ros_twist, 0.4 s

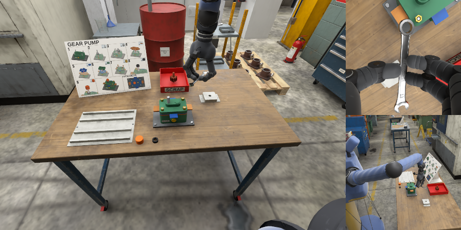R 752 -277 171, -3 5 -100, 72 69 1, 5, tips 0 -14 158, 15 13 161, -15 13 161. Base. Head -12 45. Camera 136 -24 585, 69 -15 -71, -21 -98 0

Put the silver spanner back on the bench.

twist: {linear: {x: 0.170, y: -0.199, z: -0.064}, angular: {x: 0.02, y: 0.02, z: -0.29}}
gripper: {position: 0.000}
thumb: {thumb_x: 0.000, thumb_y: 0.000, thumb_z: 0.000}
index: {index_x: 0.000, index_y: 0.000, index_z: 0.000}
middle: {middle_x: 0.000, middle_y: 0.000, middle_z: 0.000}
cmd_vel: {linear: {x: 0.000, y: 0.000}, angular: {z: 0.000}}
head: {pan: 0.00, tilt: 0.00}
